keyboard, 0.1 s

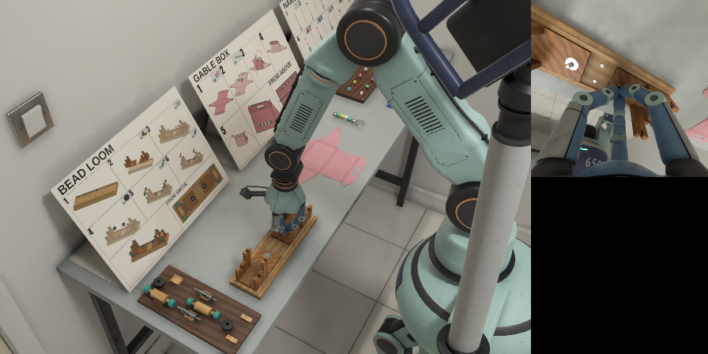R 43 1018 853, 1 100 0, 53 -1 85, 3, tips 0 -9 147, 9 4 147, -8 4 148. Base. Camera 1070, 0 71 71, 100 0 0

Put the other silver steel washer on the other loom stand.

> f1 x3
